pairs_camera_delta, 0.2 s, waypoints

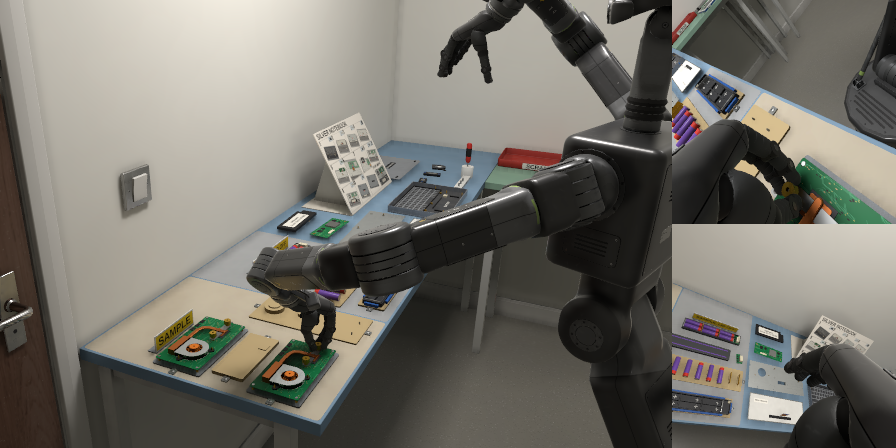R 280 -325 1306, -2 93 37, -70 -28 65, 96, tips 15 -12 123, 21 106 124, 4 106 125, -13 107 122, -28 104 102. L -39 248 1245, -2 92 38, -74 24 -63, 5, tips 16 -36 124, 24 -57 125, 6 -56 125, -10 -43 56, -22 -41 51. Base. Camera 725, 3 -93 -37

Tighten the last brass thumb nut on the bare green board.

R: position x=+0 y=+0 z=+0 | L: position x=+0 y=-1 z=+0 rotation rx=-1.0 ry=+29.6 rz=+12.2 grip=-5 thumb thumb_x=+0 thumb_y=-12 thumb_z=-4 index index_x=-2 index_y=+7 index_z=-3 middle middle_x=+0 middle_y=+5 middle_z=-2 ring ring_x=+0 ring_y=+0 ring_z=+0 little little_x=+1 little_y=+1 little_z=+0 | base forward=+0 left=+0 turn_left=+0.0
